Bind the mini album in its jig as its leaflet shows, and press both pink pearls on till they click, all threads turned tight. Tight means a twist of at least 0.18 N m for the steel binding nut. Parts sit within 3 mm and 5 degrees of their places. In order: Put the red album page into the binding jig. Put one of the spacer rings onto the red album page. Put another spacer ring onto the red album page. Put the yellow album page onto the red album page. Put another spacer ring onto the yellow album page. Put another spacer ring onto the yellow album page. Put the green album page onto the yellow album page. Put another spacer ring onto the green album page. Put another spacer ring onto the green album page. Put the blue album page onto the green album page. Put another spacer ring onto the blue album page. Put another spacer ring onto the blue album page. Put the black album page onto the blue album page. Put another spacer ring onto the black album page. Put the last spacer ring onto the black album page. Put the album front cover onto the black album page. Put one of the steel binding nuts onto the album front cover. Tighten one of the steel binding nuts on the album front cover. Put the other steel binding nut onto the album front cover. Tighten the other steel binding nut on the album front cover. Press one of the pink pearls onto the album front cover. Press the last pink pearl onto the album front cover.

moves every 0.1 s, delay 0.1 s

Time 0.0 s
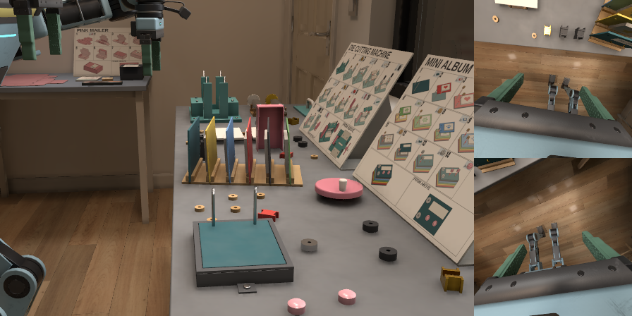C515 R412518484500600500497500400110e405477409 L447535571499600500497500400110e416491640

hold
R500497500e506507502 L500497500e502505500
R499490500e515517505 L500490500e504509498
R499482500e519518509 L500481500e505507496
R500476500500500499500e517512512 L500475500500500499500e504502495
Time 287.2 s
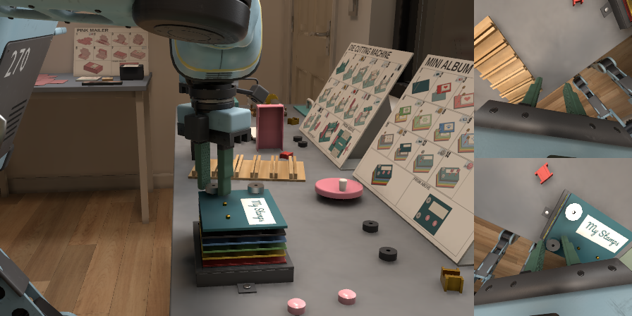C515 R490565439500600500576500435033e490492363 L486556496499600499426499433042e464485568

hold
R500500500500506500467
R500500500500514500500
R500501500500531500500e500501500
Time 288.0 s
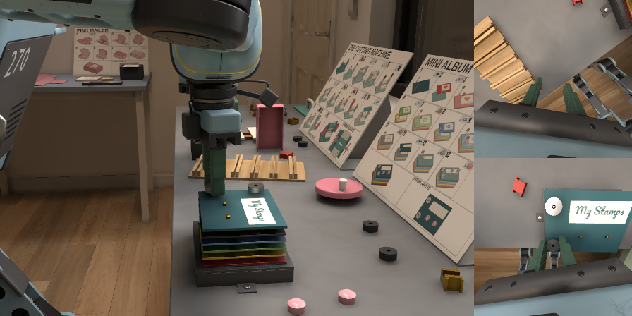C515 R490565439500600500523500403025e490494363 L486556496499600499426499433042e464485568

R499501500501555500500e499505498
R500500501501555500500
R500500501501555500500
R500500501501555500500
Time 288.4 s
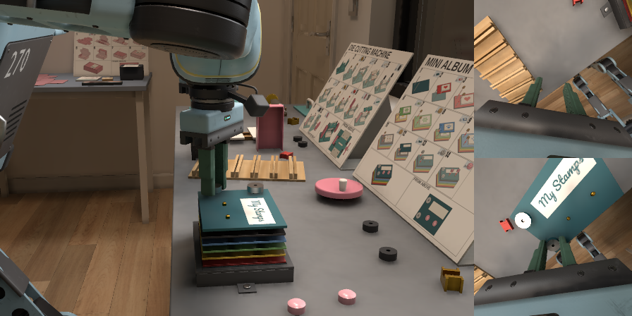C515 R489565439499600500444500417025e490496363 L486556496499600499426499433042e464486568

R500500501501555499500e499505499
R500500501501555499500
R501500502501555499500
R501500502501555499500
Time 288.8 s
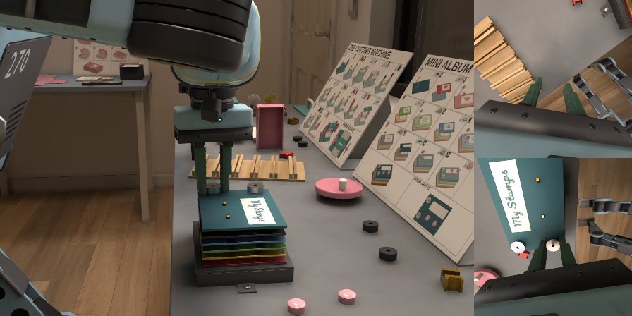C515 R489565438499600500401499486025e489499362 L486556496499600499426499433042e464486568

R501500502501556499500e499505500
R501500501500556499500
R501500501500555499500
R502500501500555499500
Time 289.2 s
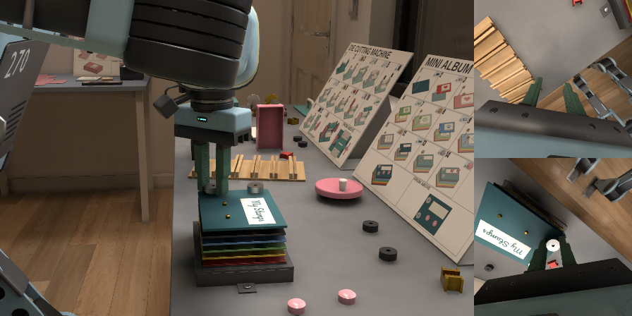C515 R489565439499600500423499564025e488502362 L486556496499600499426499433042e464485568

R502500501500555499500e498507500
R501500501500555499500
R501500501500555499500
R501500500500555499500e499507501
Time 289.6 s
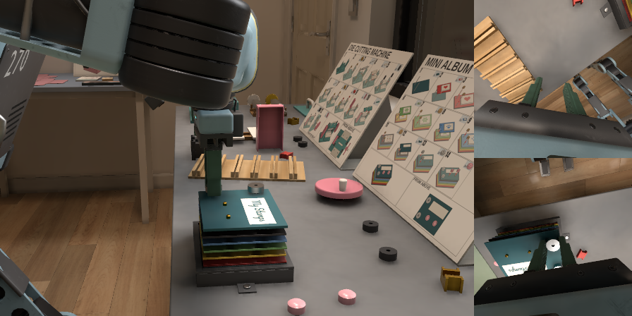C515 R489565439499600501496499600025e487506361 L486556496499600499426499433042e463485568

R501500500500556499500
R501500500500556500500
R501500500500552500500e498507501
R501500500500539500500
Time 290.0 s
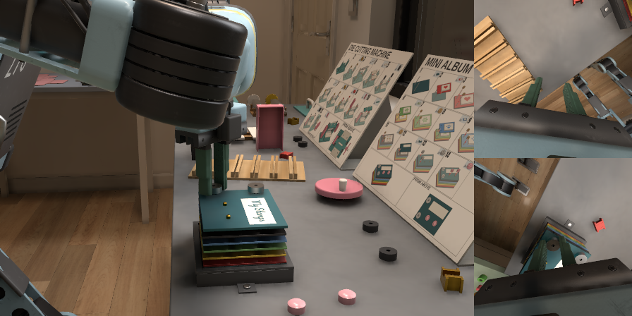C515 R489565439500600500571500570025e486510361 L486556496499600499426499433042e464485568

R501500499500524500500
R500500499500512500500
hold
hold
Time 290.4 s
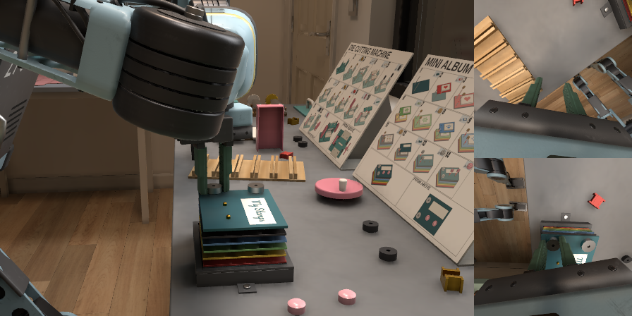C515 R489565439499600500594500535025e486511361 L486556496499600499426499433042e464485568

R500500500500494500510
R500500500500485500508
R500500500500469500500
R500500500500454500500
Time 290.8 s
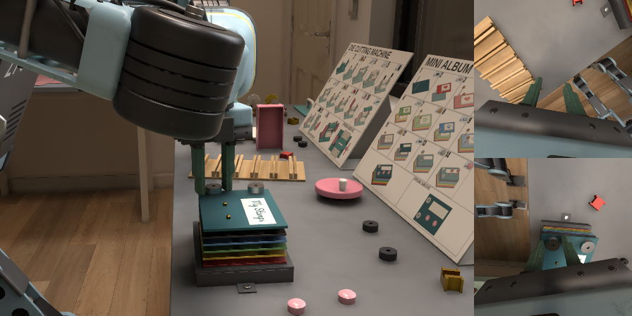C515 R489565439500600500590500544033e486511361 L486556496499600499426499433042e464485568

R500500500500446500500e503489500
R500500500500445500500
R500500500500445500500
R500500500500445500500
